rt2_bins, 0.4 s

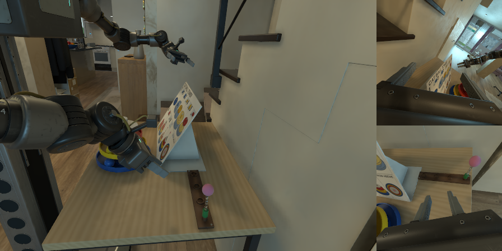R 438 -273 133, 62 24 -75, 35 -94 -1, 40. L 553 332 362, 33 -92 -23, -89 -38 24, 110. Camera 439 -721 459, 14 91 -40, 99 -13 6

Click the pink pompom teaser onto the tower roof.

0 180 83 103 136 117 100 163 128 128 128 128 128 128 0
